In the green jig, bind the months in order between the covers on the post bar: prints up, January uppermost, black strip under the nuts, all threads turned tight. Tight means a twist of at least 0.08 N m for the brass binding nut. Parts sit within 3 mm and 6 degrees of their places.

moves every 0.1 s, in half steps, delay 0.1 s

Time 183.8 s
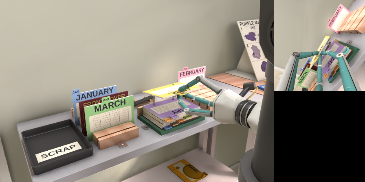C521 R533564414448509585504600493000t500492699i504503699m496503699e606510283

R498518501504502505500
R497522499504502505500
R499522498
R497522499501502502500
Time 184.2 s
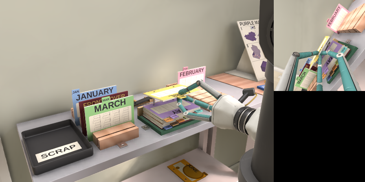C521 R533567414449506586502600495000t500492699i504503699m496503699e601511282

R498520501495502498500
R498520501488502492500
R498518501482500488500
R498516501478500486500
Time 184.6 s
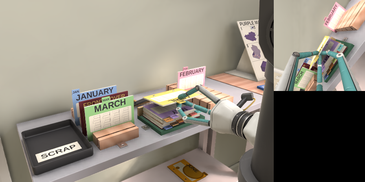C521 R533571415450509586504600491000t500492699i504503699m496503699e599512283

R498510501484500489500
R497504499
hold
hold
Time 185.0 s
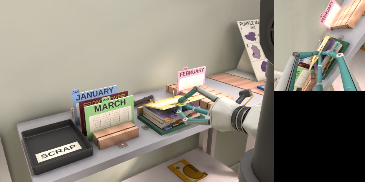C521 R533573415451519585509598483000t500492699i504503699m496503699e608512286

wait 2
Rt500509497i489493495m511493495
Rt500499500i500500501m500500501
Ri501500500m499500500
Rt500499500i501501500m499501500
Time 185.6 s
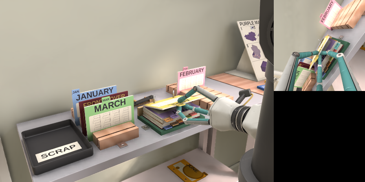C521 R533573415451519585509598483003t500490699i505504700m495504700e608511286

Rt500499499i501501499m499501499
Rt500498499i502501499m498501499
Rt500495500i506502500m494503500
hold
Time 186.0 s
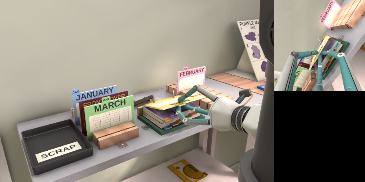C521 R533573415451519585509598483007t500488698i507505699m493506699e608511286

Rt500498501m495501501
hold
hold
Ri501500500
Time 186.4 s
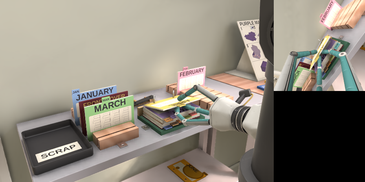C521 R533573415451519585509598483016t500485699i512507699m488507700e608511286

R500498496
R504500489
R511500480
R518500468
R524494461
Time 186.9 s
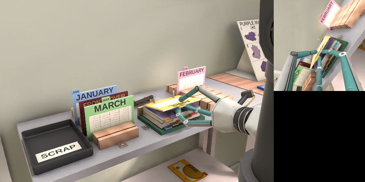C521 R534573413451519585509598483017t500485699i513507699m488507700e608511284

R524486456500498500500
R518478461504490498500
R508470470506482495500
R496470482510472493500
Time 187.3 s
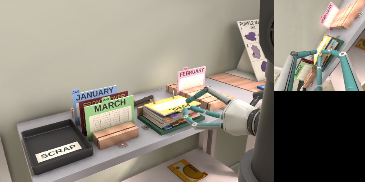C521 R537571406448519584510598484017t500485699i513507699m487507700e610506279

R488472492514464492500
R482476499517458490500
R477476502519454489500e603496598
R476476504518454487500t500498500i502501500m498501499
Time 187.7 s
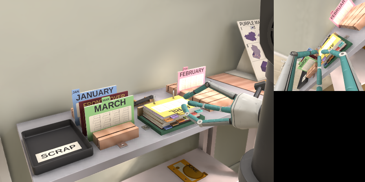C521 R535566404433516573517598494017t500485699i513507699m487507700e625505286

R473478503518454487500
R474478505518456487500m498501500
R472476506520456487500
R470476507520456487500
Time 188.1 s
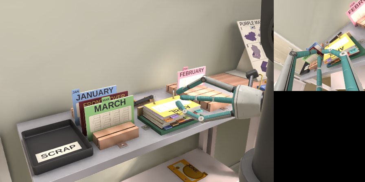C521 R530563403418514555524597511021t500483699i515508699m485508699e640504304

R468476508519456485500
R468478508521458484500
R467478508521458484500
R467476508521458484500
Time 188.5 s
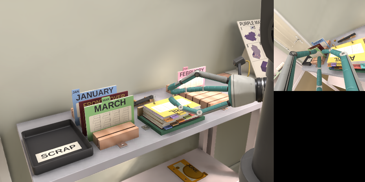C521 R524559403408516535527592528021t500483699i515508699m485508700e650501324

R465476509521458484500
R465476509523458483500
R463478510523458483500
R461478511522458481500
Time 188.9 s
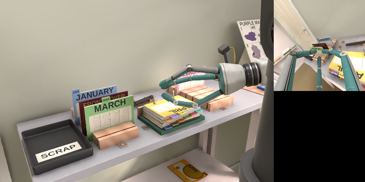C521 R518556404404522514526585546021t500483699i515508699m485508700e654495346

R461478511522460481500
R461478511524460480500
R460480509524462480500
R460480509526462480500
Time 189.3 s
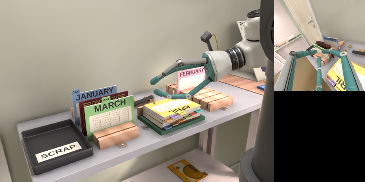C521 R512553404405532495522575563021t500483699i515508699m485508700e653489366

R460480509526462480500
R460480509526462480500
R459482507526462480500
R459484505526462480500
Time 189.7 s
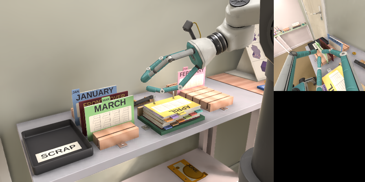C521 R506551406413544480514562577021t500483699i515508699m485508700e647486380

R458486504526464480500
R460486503527464477500
R459488501527466477500
R459488501529466476500
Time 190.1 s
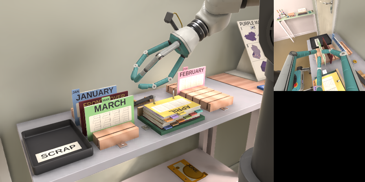C521 R500550406424558470503549587021t500483699i515508699m485508700e637488388

R460492498527466477500
R460492498529466476500
R461494496529466476500
R462494493528468474500
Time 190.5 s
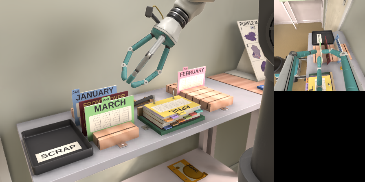C521 R494550406442574467489533594021t500483699i515508699m485508700e622490398

R464496492530468474500
R463498490530470474500
R463500490530470474500
R464502488530470474500
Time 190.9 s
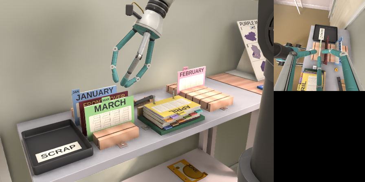C521 R489551406457586471477521595021t500483699i515508699m485508700e611490403

R466504487529470472500
R467504484531472471500
R468506482531474471500
R469508481531474471500
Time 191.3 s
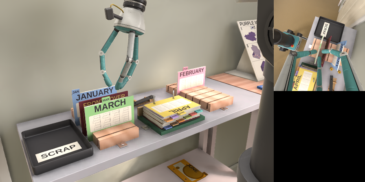C521 R485553404476595480464510593021t500483699i515508699m485508700e595489408

R470508478531474471500
R474508481527476473500
R477508482524482476500
R485506487517488484500
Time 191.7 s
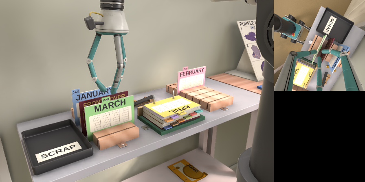C521 R481555403495600494452502588021t500483699i515508699m485508700e578488409

hold
hold
R501498497502498499500
hold
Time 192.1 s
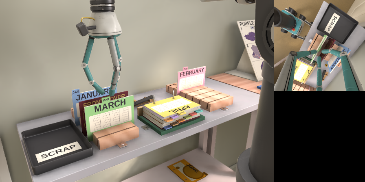C521 R480555402500600500448500586021t500483699i515508699m485508700e571487409

R498498496
R498500496
R498510496e502498504
R498522496
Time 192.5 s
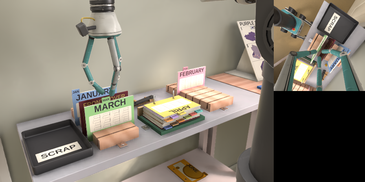C521 R480556402500600500448500585021t500483699i515508699m485508700e571487409

R498534496
R498540496t500502500i498499500m503499500
R501540497t500505500i496498500m505498500
R501534497i496498500m505497500
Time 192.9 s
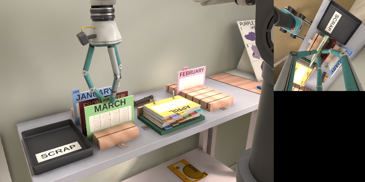C521 R480562402500600500448500585017t500485699i513507699m488507700e571489408

R499520498t500505500i496498500m504497500
Rt500505500i496498500m504497500
Rt500505500i496498500m505497500
Rt500499500i496498500m501500500
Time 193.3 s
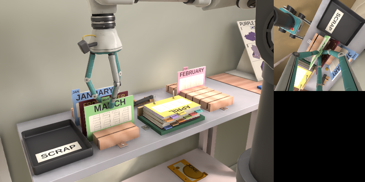C521 R480565402500600500448500585007t500490700i509505699m492505700e571490407

Rt500499500i496497500
Ri496497500
Rt500502499i499499499m502498499
R501498497t500509497i491494496m511493496
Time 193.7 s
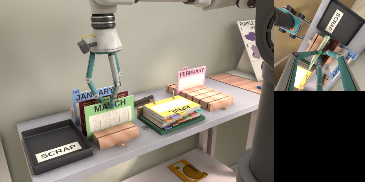C521 R480565402500600500448500585005t500489700i505504700m493505700e571490407

Rt500516494i483489491m519489491
R503498497t500520492i477486488m523486488
Rt500518492
Rt500518493
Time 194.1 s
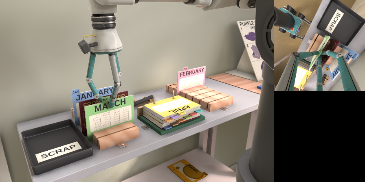C521 R480565402500600500448500585000t500492699i504503699m496503699e572490407

R498498496
hold
hold
R499474498
R499446498
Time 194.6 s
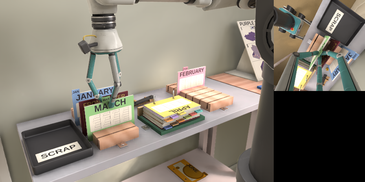C521 R480565401500600500448500585000t500492698i504503699m496503699e572490407

R499408498
R501384497e497458528
R499368498500502500500e494452531
R500366500498504501500e496436541
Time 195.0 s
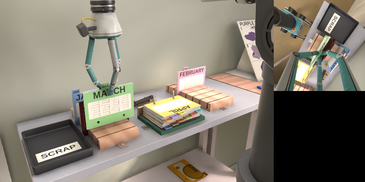C521 R480553402500600500448500585000t500492698i504503699m496503699e571486410

R502384504494510507500e511434543
R507404510490516511500e532446536
R509430516485524520500e554472522
R512448521482532523500
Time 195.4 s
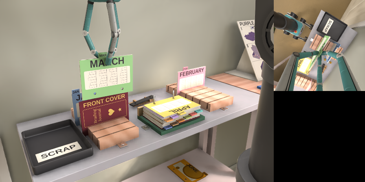C521 R480533402496600498452500588000t500492698i504503699m496503699e573476416

R514462522481536526500
R517468523482536528500
R519472522482536528500
R521476521483536530500e591526479
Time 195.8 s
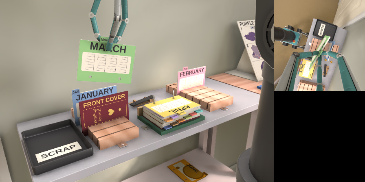C521 R482526406481598490469504595000t500492698i504503699m496503699e585476417

R522480521480538529500e593530472
R522484521480538529500
R524486520481538531500
R527490521483536530500
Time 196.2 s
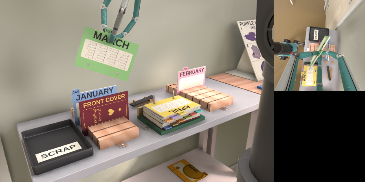C521 R484522409462591486489511599000t500492698i504503699m496503699e600481413

R529492520483536530500
R530494517482536528500
R532498517482538528500
R532500517483538530500
